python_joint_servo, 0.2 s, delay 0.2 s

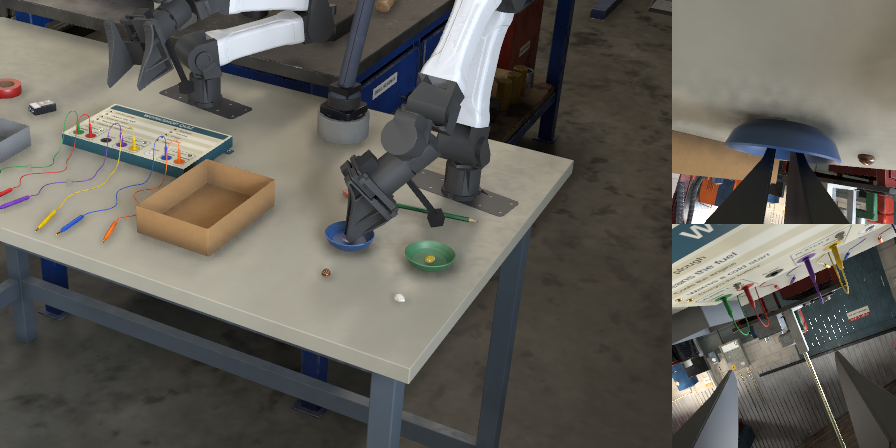R joints -23 -84 168 24 64 3, 270 -304 104, 96 8 -29, -2 98 20, 75. L joints -6 -17 152 10 55 -40, 327 253 17, 53 -52 -67, 71 71 0, 12. Camera 1626 1111 926, -72 -49 -50, -59 81 4
right.servo_j([-0.400, -1.464, 2.935, 0.424, 1.110, 0.059])
right.gripper.move(0.075)
left.servo_j([-0.105, -0.296, 2.661, 0.167, 0.958, -0.696])
left.gripper.move(0.012)

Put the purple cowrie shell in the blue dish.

left.gripper.move(0.030)
